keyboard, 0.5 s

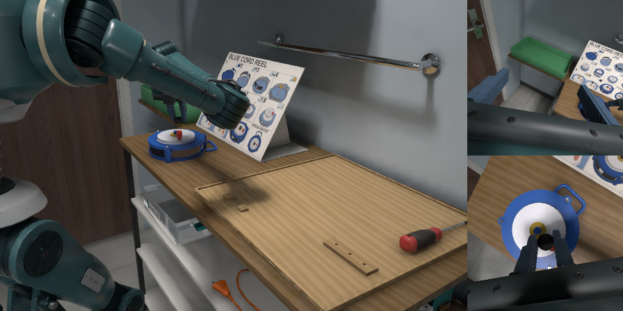R -166 338 1148, 8 92 38, 97 1 -24, 25. L -593 41 1247, 58 38 72, 78 1 -63, 110. Base. Camera 459, 0 38 93, 100 0 0

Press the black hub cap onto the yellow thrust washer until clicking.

R> a11 f23 w19 q3 x24
